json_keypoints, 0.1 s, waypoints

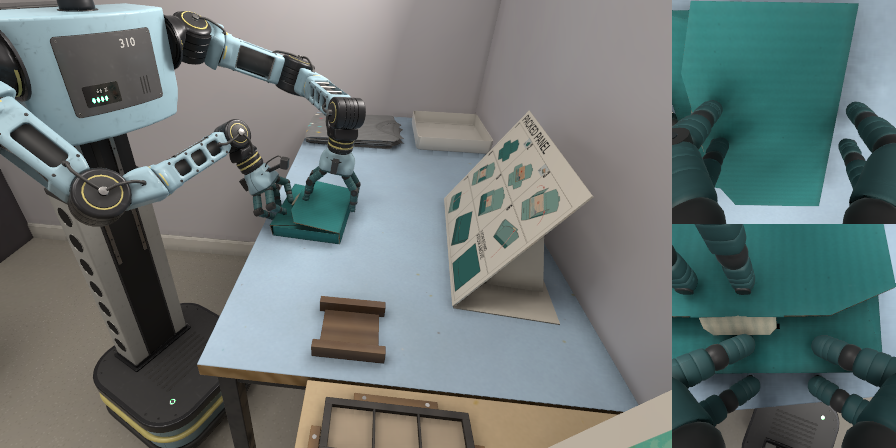R 386 177 18, 49 18 -85, 35 -94 0, 39, tips 20 -28 112, 19 27 111, -19 27 111, -19 -27 112. L 474 257 51, -13 -5 -99, 93 35 -14, 101, tips 19 59 131, 19 -59 131, -19 -59 131, -19 59 131. Base. Camera 910 -458 532, -42 72 -56, 85 52 3
{"right": {"points": [327.2, 155.8, 120.7, 375.6, 204.7, 18.2, 396.1, 149.7, 18.4], "thumb": [19.6, -27.8, 112.0], "index": [18.6, 27.2, 111.4], "middle": [-18.6, 26.9, 111.2], "ring": [-18.6, -27.2, 111.5]}, "left": {"points": [489.3, 262.8, 169.8, 529.9, 278.7, 42.6, 417.4, 236.1, 59.3], "thumb": [18.5, 58.9, 130.8], "index": [18.6, -58.8, 131.2], "middle": [-18.6, -59.3, 131.1], "ring": [-18.6, 59.2, 131.1]}, "base": [0.0, 0.0, 0.000]}

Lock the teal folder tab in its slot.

{"right": {"points": [327.0, 156.1, 118.5, 373.4, 205.4, 14.9, 394.3, 148.5, 15.0], "thumb": [19.4, -29.0, 112.2], "index": [18.6, 30.2, 112.6], "middle": [-18.6, 26.9, 111.1], "ring": [-18.6, -27.7, 111.4]}, "left": {"points": [475.8, 257.7, 174.2, 521.6, 274.9, 48.9, 408.2, 232.2, 60.7], "index": [18.6, -59.1, 131.1], "middle": [-18.6, -59.3, 131.2], "ring": [-18.6, 59.2, 131.2]}}
